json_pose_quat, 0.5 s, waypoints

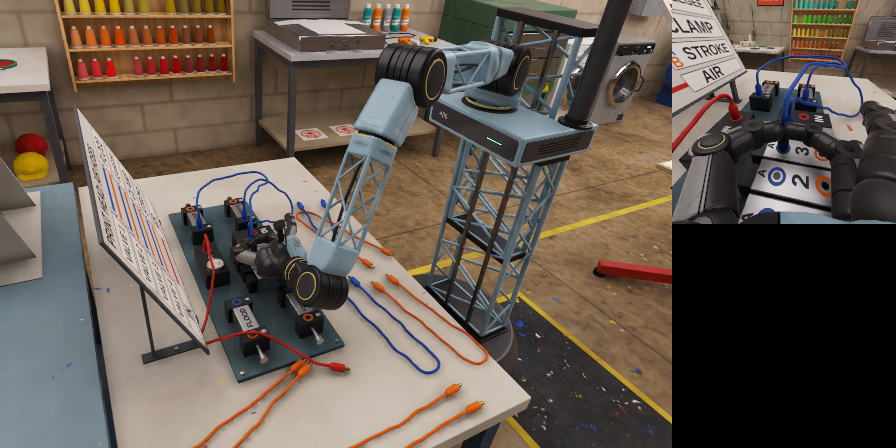R 822 50 87, 14 -98 -17, -99 -14 -2, 0, tips 0 -12 158, 30 105 171, 0 8 161, -30 105 171. Base. Camera 1157 930 746, -46 -71 -54, -87 49 8
{"arm": {"position": [0.822, 0.050, 0.087], "rotation": [0.418, 0.572, -0.507, 0.490], "gripper": 0.000, "thumb": [0.000, -0.012, 0.158], "index": [0.030, 0.105, 0.171], "middle": [0.000, 0.008, 0.161], "ring": [-0.030, 0.105, 0.171]}, "base": [0.000, 0.000, 0.000]}

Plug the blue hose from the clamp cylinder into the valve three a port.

{"arm": {"position": [0.822, 0.050, 0.078], "rotation": [0.420, 0.575, -0.506, 0.488], "gripper": 0.051, "thumb": [0.000, -0.051, 0.172], "index": [0.030, 0.094, 0.176], "middle": [0.000, 0.028, 0.170], "ring": [-0.030, 0.092, 0.178]}}
